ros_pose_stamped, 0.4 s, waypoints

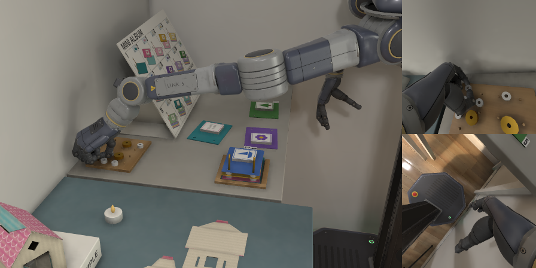R 103 -169 762, -65 4 -76, 76 7 -64, 96, tips 15 -12 123, 21 106 124, 4 106 125, -13 107 122, -28 104 102. L 746 332 804, 10 -17 -98, -87 -49 0, 4, tips 18 -33 106, 18 -59 108, 7 -44 66, -10 -41 59, -22 -41 53. Base. Camera 273 1249 1401, 19 -87 -46, -98 -21 0
right_pose: {position: {x: 0.1026, y: -0.1688, z: 0.7615}, orientation: {x: -0.644, y: -0.682, z: 0.220, w: 0.267}}
right_gripper: {position: 0.0960}
right_thumb: {thumb_x: 0.0149, thumb_y: -0.0120, thumb_z: 0.1231}
right_index: {index_x: 0.0211, index_y: 0.1057, index_z: 0.1242}
right_middle: {middle_x: 0.0039, middle_y: 0.1063, middle_z: 0.1253}
right_ring: {ring_x: -0.0125, ring_y: 0.1067, ring_z: 0.1216}
right_little: {little_x: -0.0282, little_y: 0.1044, little_z: 0.1022}
left_pose: {position: {x: 0.7458, y: 0.3322, z: 0.8041}, orientation: {x: 0.860, y: -0.500, z: 0.085, w: 0.049}}
left_gripper: {position: 0.0037}
left_thumb: {thumb_x: 0.0175, thumb_y: -0.0330, thumb_z: 0.1060}
left_index: {index_x: 0.0181, index_y: -0.0593, index_z: 0.1079}
left_middle: {middle_x: 0.0066, middle_y: -0.0442, middle_z: 0.0664}
left_ring: {ring_x: -0.0102, ring_y: -0.0410, ring_z: 0.0590}
left_little: {little_x: -0.0215, little_y: -0.0406, little_z: 0.0532}
base: {forward: 0.0000, left: 0.0000, turn_left: 0.000}

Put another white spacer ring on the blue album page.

right_pose: {position: {x: 0.1026, y: -0.1689, z: 0.7615}, orientation: {x: -0.644, y: -0.683, z: 0.219, w: 0.267}}
left_pose: {position: {x: 0.7452, y: 0.3320, z: 0.8165}, orientation: {x: 0.860, y: -0.500, z: 0.086, w: 0.049}}
left_gripper: {position: 0.0009}
left_thumb: {thumb_x: 0.0175, thumb_y: -0.0339, thumb_z: 0.1052}
left_index: {index_x: 0.0182, index_y: -0.0560, index_z: 0.1065}
left_middle: {middle_x: 0.0066, middle_y: -0.0444, middle_z: 0.0664}
left_ring: {ring_x: -0.0100, ring_y: -0.0408, ring_z: 0.0590}
left_little: {little_x: -0.0211, little_y: -0.0407, little_z: 0.0532}
